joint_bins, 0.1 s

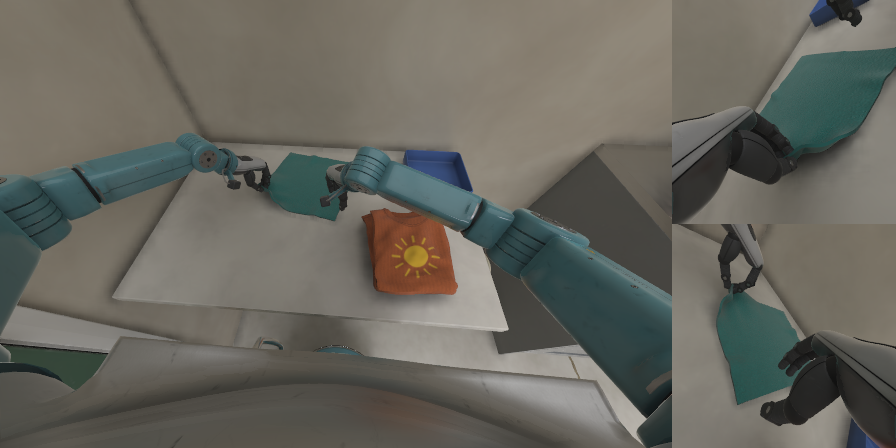R joints 62 12 -73 88 29 -68 47, 529 35 927, 4 2 -100, 90 42 5, 52, tips 15 13 124, 21 80 125, 4 80 125. L joints 70 48 -84 78 74 -37 4, 583 274 888, 0 0 -100, -88 47 0, 0, tips 17 -42 122, 21 -57 124, 5 -57 124. Torso joints 358. Base. Head 5 56. Camera 122 6 1402, 56 4 -83, 8 -100 0

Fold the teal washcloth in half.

128 126 126 126 126 128 132 139 128 128 128 128 128 128 128 128 128 128 128 128 128 128 128 128 0 128 128 128 128 128 128 128 128 128 128 128 128 128 128 128
